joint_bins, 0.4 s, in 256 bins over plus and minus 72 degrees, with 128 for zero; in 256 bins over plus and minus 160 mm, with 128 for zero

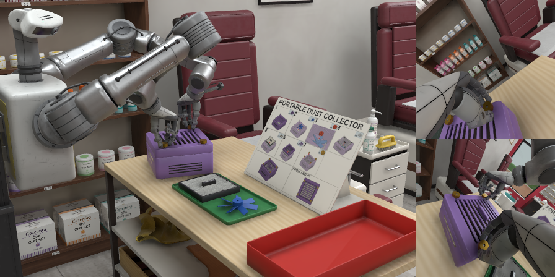R joints 117 40 -100 123 -113 62 -79, 477 14 134, 0 0 -100, 96 27 0, 19, tips 16 32 134, 26 68 135, 7 67 135, -11 46 60. L joints 110 33 -114 70 -79 94 -43, 665 146 134, 0 0 -100, -2 -100 0, 18, tips 16 -33 134, 26 -67 135, 7 -67 135, -11 -44 66. Torso joints 645. Base. Camera -277 -1427 669, 52 80 -31, 84 -55 -1

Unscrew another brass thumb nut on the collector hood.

131 109 129 111 154 165 182 54 128 125 128 128 131 128 128 131 128 128 128 128 117 119 129 92 156 153 169 7 128 128 128 128 128 128 128 128 128 128 127 124 128 128 128 128
